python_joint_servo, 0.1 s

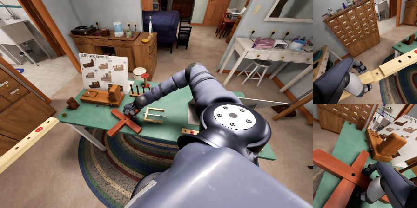R joints 74 51 -112 99 -148 31 -101, 542 -207 17, -3 16 -99, 99 16 0, 52, tips 15 12 124, 23 80 126, 6 80 125, -10 40 59, -22 41 53. L joints 78 84 -76 129 56 -71 85, 479 341 267, 12 -23 -97, -87 -50 1, 29, tips 15 -23 124, 22 -68 125, 5 -67 125, -10 -43 56, -22 -42 51. Torso joints 746. Base. Head -44 50. Camera 106 -53 653, 46 -45 -77, -69 -72 0
right.servo_j([1.287, 0.893, -1.958, 1.720, -2.590, 0.542, -1.763])
right.gripper.move(0.052)
right.move_thumb(0.015, 0.012, 0.124)
right.move_index(0.023, 0.080, 0.126)
right.move_middle(0.006, 0.080, 0.125)
right.move_ring(-0.010, 0.040, 0.059)
right.move_little(-0.022, 0.041, 0.053)
left.servo_j([1.353, 1.461, -1.322, 2.255, 0.985, -1.246, 1.489])
left.gripper.move(0.029)
left.move_thumb(0.015, -0.023, 0.124)
left.move_index(0.022, -0.068, 0.125)
left.move_middle(0.005, -0.067, 0.125)
left.move_ring(-0.010, -0.043, 0.056)
left.move_little(-0.022, -0.042, 0.051)
torso.move(0.746)
base.move(0.000, 0.000, 0.000)
head.move(-0.768, 0.873)

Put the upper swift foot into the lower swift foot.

right.gripper.move(0.053)
right.move_ring(-0.010, 0.040, 0.062)
right.move_little(-0.021, 0.039, 0.058)
left.servo_j([1.353, 1.463, -1.321, 2.255, 0.986, -1.245, 1.489])
left.gripper.move(0.014)
left.move_thumb(0.021, -0.067, 0.105)
left.move_index(0.020, -0.043, 0.116)
left.move_middle(0.005, -0.048, 0.116)
left.move_ring(-0.010, -0.044, 0.055)
left.move_little(-0.021, -0.042, 0.051)
head.move(-0.766, 0.873)
